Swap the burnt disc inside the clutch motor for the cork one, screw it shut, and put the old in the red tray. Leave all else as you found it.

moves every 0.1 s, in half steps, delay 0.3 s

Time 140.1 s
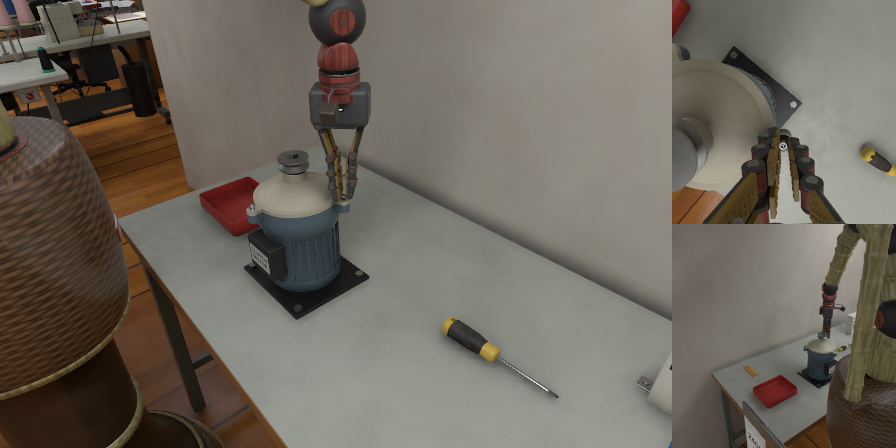C534 R499602429500600500600500504008e433452417

R498496500502382500500
R498496500500390500500
R498494500500430500500
R498490500500472500500
hold
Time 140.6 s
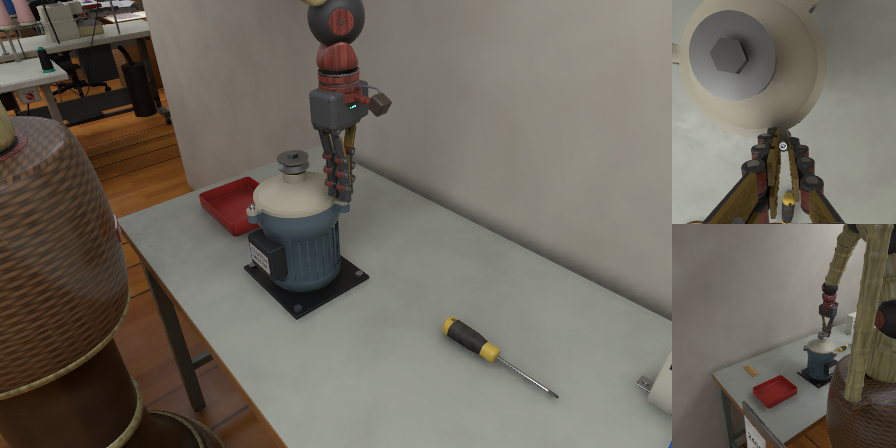C534 R499602429500600500547500588008e433452417

R498490500500500498497
R498492500500500498500
hold
hold
hold
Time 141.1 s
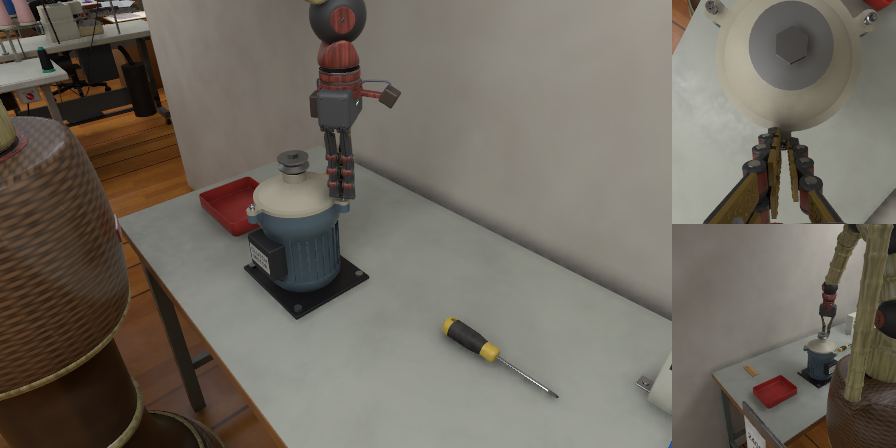C534 R499601429500600500527500596006e433451417

R498498498500500500506
hold
R498490500
R498472500500502500500
R498450502500512500500
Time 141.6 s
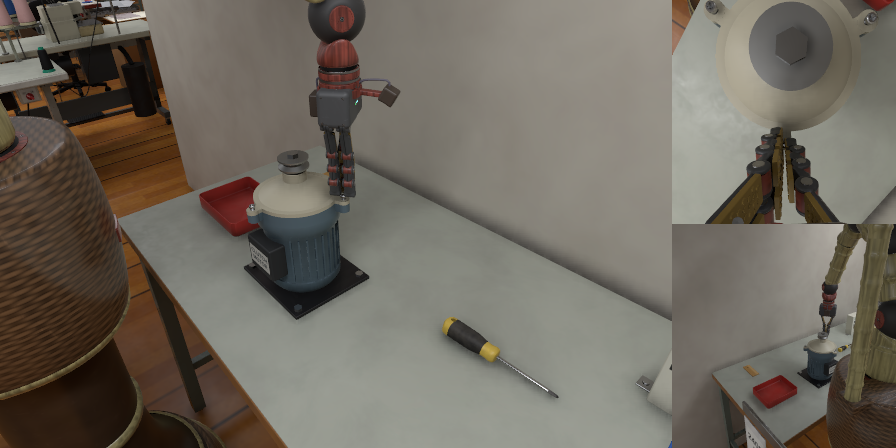C534 R499601429500600500527500596001e433451417

R496436506500540500500
R492436521500564500500
R485454559500572500500
R477478594500568500500
R475494612498562502500
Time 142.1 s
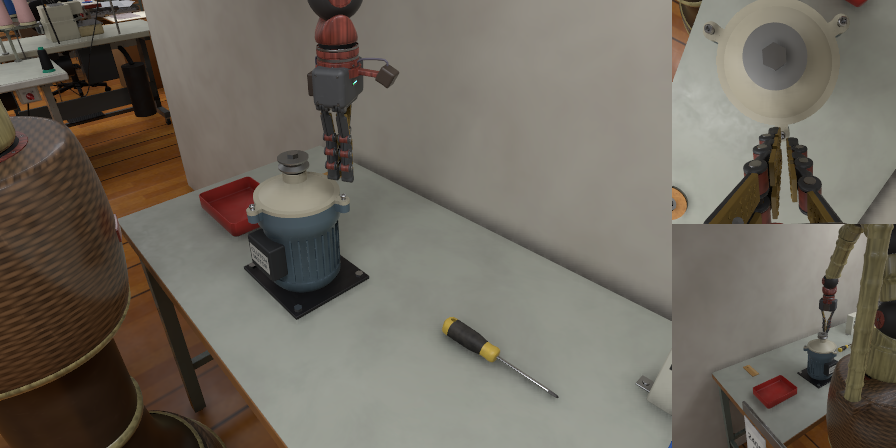C534 R499590431500600500550500587006e427445417

R473496616500558502500
R473496614500554500500
R473496611502554498500
R473496611502554500500
R473498611502556500500
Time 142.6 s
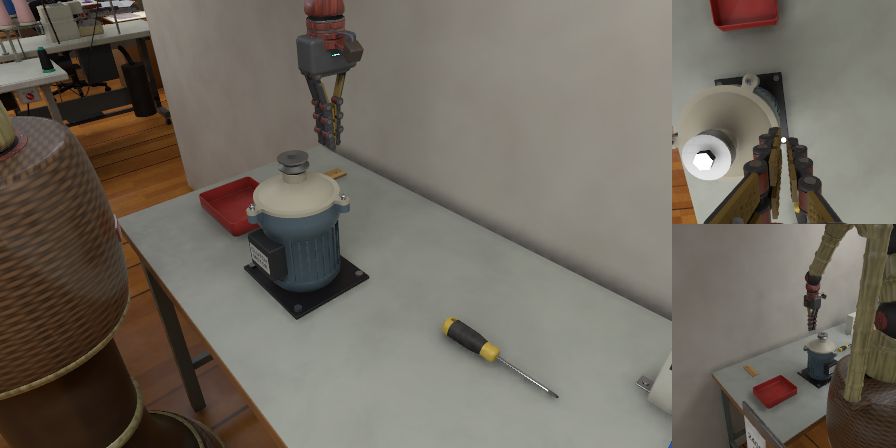C534 R493588458500600499588501548006e423444430

R477504612502556500500
R477516610502554500500
R476528606502554500500
R476540600502554500500
R477552594502552500500
